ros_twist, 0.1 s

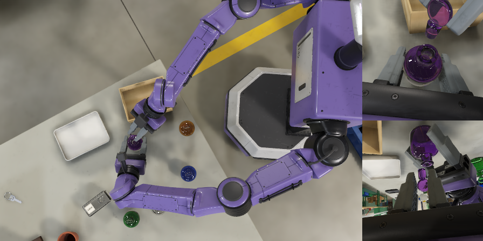R 632 231 102, 46 54 -71, -76 65 0, 21. L 640 251 24, 0 -82 -57, -100 0 0, 54. Camera 470 323 1265, 1 -12 -99, -100 -8 -1

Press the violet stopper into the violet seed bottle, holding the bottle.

right_twist: {linear: {x: -0.003, y: 0.038, z: -0.020}, angular: {x: 0.08, y: 0.00, z: 0.01}}
right_gripper: {position: 0.000}
left_twist: {linear: {x: 0.000, y: 0.000, z: 0.000}, angular: {x: 0.00, y: 0.00, z: 0.00}}
left_gripper: {position: 0.044}
